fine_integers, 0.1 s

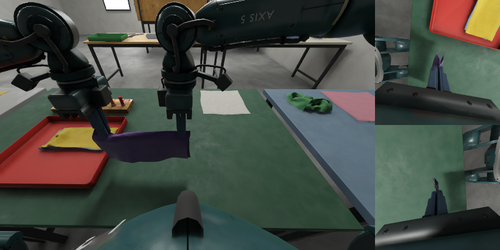R 347 15 192, -11 1 -99, -99 1 11, 2. L 349 215 192, -10 -1 -100, 100 0 -10, 2. Base. Head 0 43. Camera 112 0 432, 73 0 -68, 0 -100 0
34701,1540,19178,21597,-21737,-1258,233,34937,21484,19179,-21743,-21796,1148,221,0,0,0,13,7505

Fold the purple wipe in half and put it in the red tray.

34672,1415,19065,21559,-21688,-1191,0,34928,21621,19071,-21705,-21752,1090,58,-192,1989,0,9,7504
